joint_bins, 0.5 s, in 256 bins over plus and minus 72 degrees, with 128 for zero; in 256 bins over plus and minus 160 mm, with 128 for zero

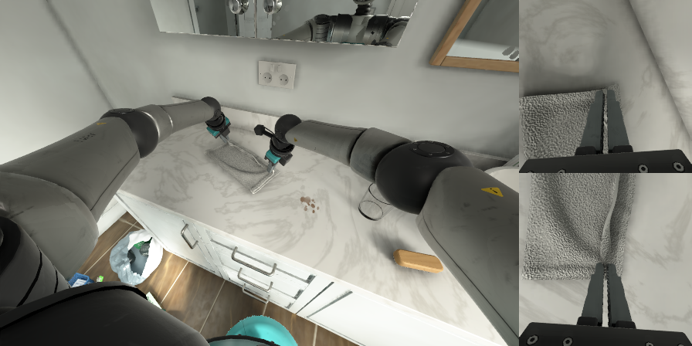R joints 82 -11 -105 46 -94 54 -9, 525 163 33, 28 25 -93, 91 -38 17, 5. L joints 74 42 -87 43 73 -46 -101, 624 409 36, 50 17 -85, 82 -39 41, 4. Torso joints 279. Camera 86 30 470, 65 27 -71, 38 -93 0

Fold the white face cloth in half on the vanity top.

127 128 128 126 128 127 126 0 127 125 128 125 127 129 128 0 128
